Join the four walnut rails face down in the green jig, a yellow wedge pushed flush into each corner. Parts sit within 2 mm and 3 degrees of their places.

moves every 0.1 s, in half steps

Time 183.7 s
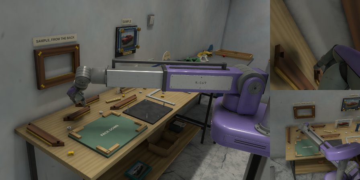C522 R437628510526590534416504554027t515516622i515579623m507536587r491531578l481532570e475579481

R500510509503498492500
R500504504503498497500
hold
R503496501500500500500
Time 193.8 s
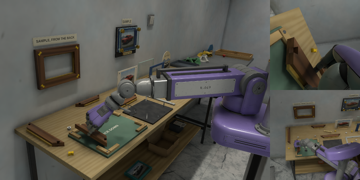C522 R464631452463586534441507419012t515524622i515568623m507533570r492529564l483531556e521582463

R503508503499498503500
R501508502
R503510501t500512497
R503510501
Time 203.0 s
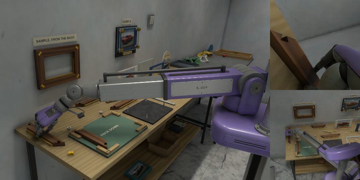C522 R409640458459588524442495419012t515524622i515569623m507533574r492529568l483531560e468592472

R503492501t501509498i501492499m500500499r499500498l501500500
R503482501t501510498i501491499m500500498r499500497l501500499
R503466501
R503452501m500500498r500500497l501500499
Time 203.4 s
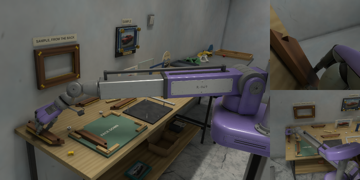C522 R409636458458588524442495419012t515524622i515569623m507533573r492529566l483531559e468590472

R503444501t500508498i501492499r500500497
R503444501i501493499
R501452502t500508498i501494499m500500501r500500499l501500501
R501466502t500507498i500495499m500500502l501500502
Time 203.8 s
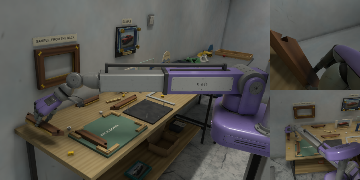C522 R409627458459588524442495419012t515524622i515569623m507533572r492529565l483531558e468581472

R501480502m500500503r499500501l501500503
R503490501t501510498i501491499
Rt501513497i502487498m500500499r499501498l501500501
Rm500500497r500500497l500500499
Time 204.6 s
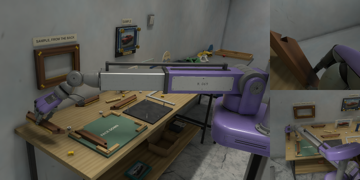C522 R410625458459588524442495419012t515524622i515568623m507533570r492529565l483530557e469579472

Rt501508498i501494499m500500501l501501501 B467478500
Rt500507498i500495499m500500504r500500501l501501503 B457471500
Rt500506499i500496500m500500505r499500503l501500504 B453469500
Rm500500505r499500503l501500505 B455470500
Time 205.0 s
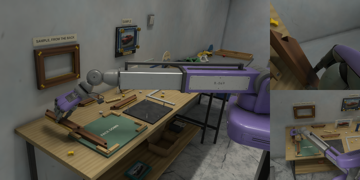C522 R431624463458588524442495419012t515524622i515569623m507533575r492529567l483531560e488579477

Rt500511498i501490499 B461474500
Rt501512497i502489498m500500499r500500497l501500500 B472482500
Rt500510498i501492499m500500497l501500498 B487491500
Rt500508498i501494499r500500497l501500499
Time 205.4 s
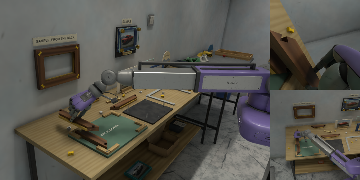C522 R443624466458588524442495419012t515524622i515569623m507533574r492529567l483530559e502579480

Rt500510497i501492499m500500499
Rt500509498
Rt501510498i501490499r500500498
Rt501509498i501490499m500500499
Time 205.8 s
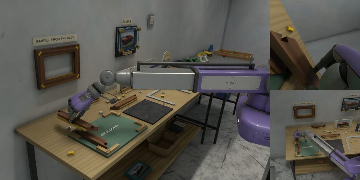C522 R442625466459588524442495419012t515524622i515568623m507533574r492529567l483530559e501579480

Rt501508498i501493499
Rt500507498i500495499m500500501r499500500l501501502
Rt500506499i500496500m500500503r499501502l501501503
Rt500505499i500497500m500501505r499501503l500501504
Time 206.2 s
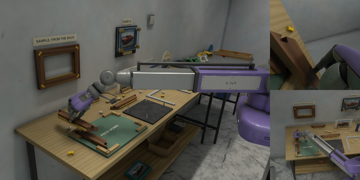C522 R442625466459588524442495419012t515523622i515568623m507533574r492529568l483531560e501579480

Rm499501505r500500503l500500504
R504494500500502500500r500500502l501500504
R511488500500506500500t500506499i500496500m500500502
R519484498500514500500t500507498
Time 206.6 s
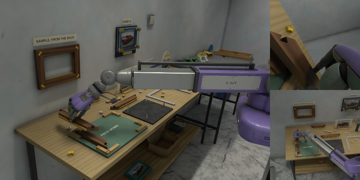C522 R442624466459588525441495420013t515523623i515568623m506534579r492530572l483531564e502579479

R528486499501522502500
R536490497501528502500
R542492497501534502500t501509498i501494499m500500499r500500498l500501500
R548494494501540502500t501511498i501492499m500500498r500500497l501500499
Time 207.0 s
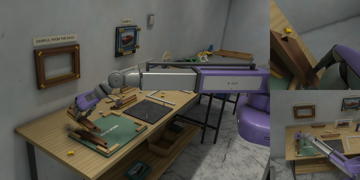C522 R450622465465587533425495435012t515524622i515569623m507534579r492530572l482531564e510577474

R550496495502542499500i501491499m500499496r500499496l501500497
R549498496502540499500t501514496i502487498m500499496r500499496l501500497
R547498497503540501500t500511497i501488498m500499496r500499496l501500497
R549500496503542501500t500509498i501491499m500499496r500499496l501500497
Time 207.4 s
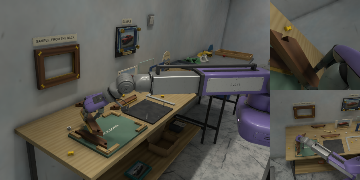C522 R460622465475587543409495458011t515525622i515569623m507533575r492529568l483531560e520577464

R549500496500542500500t500507498i501493499m500500498r500500497l501500499
R549500496500542500500i501494499m500501500r499501499l501500501
R549500496502542499500t500507498i501495499m500501502r499501501l501500503
R547502497502540499500m500500503r499501502
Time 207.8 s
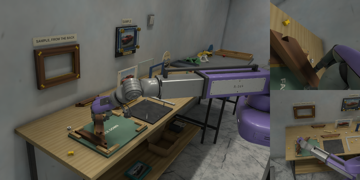C522 R469623464487587548402495483012t515524622i515569623m507533574r492529567l483531560e526578454

R547502497502540499500t500511498i501490499
R549504498502542499500t501514496i502486498m500500499r500500497l501501500
R549504496502542499500m500500496l501500498
R547504497501540497500t501512497m500499496r500500496l501500497
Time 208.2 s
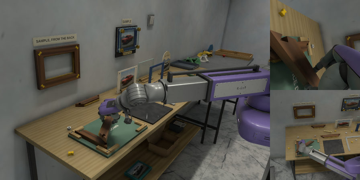C522 R480624463503586550401495515011t515525622i516569623m507533573r492530567l483531559e530579446

R547504497501540497500t501510497i501489498m500499496r500500496
R548506499501542497500t501509498i501490499m500500498
R548506499501542497500t501508498i500492499m499500500l500500501
R544506500501540497500t501512497i501489498m500500501
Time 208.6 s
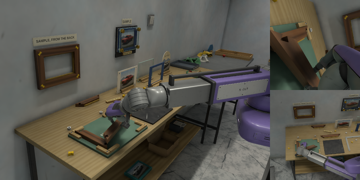C522 R489626463517586548409495542011t515525622i515569623m507533571r492529565l483530558e531580440

R539508498501534497500t501510498i501490499m500500501l501500501
R534508498501528497500t501509498i501491499
R526508499501522497500
R520508500499516498500t500509498i500493499m500500501r499500500
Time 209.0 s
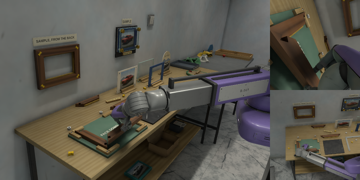C522 R495627462526586545418495557011t515524622i515568623m507533572r492530564l483530558e530582436

R513510501499510498500t500508498i500494499m500500502r499500501l501501502
R507508501500506500500t500507498i500495499m500501503r499500502l501501504
Rt500506499i501496500m500501504r500500503l501501504
Rm500501504r500500503l501500504
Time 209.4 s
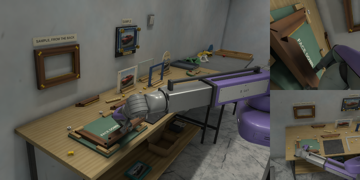C522 R497629462528585543421495561013t515523622i515568623m507533576r492530568l483531561e530584436

Ri501495499l501500503
Rt500507498m500500502
R503498501
R501502502501500497500t501511497i501491499
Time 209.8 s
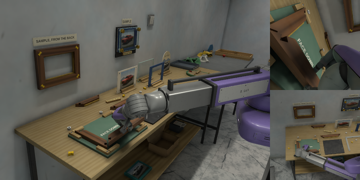C522 R497629462529585543421496561012t515524622i515569623m507533578r492530570l483531563e530584436

R500506500500502496500t501515496i501487498m500499497r500500496l501500499
R498508501i502486498m500499496r500499496l501500497
R499508503500504500500m500499496r500499496
R500508504t500513497m500499496r500500496l501500497
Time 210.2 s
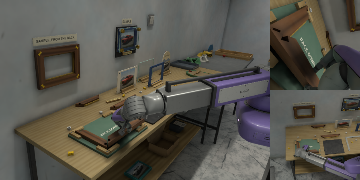C522 R497631462531585543422497563011t515525622i516569623m507532574r492529567l483530559e528585435

R499508503t500511497i500489498m500500496r499500496
R501510502t500509498i500491499
R501510502t501508498i500493499m500501500l501501501
R500510500500498500500t501507498i501494499m500500502r500500501l501501503
